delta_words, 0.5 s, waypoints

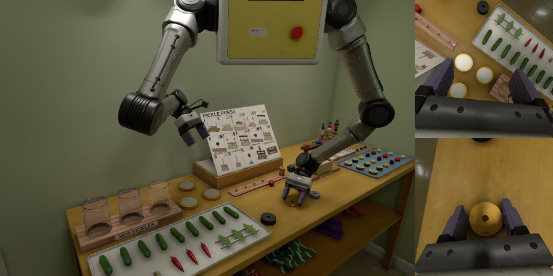R 352 571 944, -46 71 -53, -76 0 65, 57. L -35 315 966, 52 79 -32, -50 -2 -86, 94. Base. Camera 594, 0 31 95, 100 0 0

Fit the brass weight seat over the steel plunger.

R right 12 up 43 away 16 cw 3 close 10 B500500500
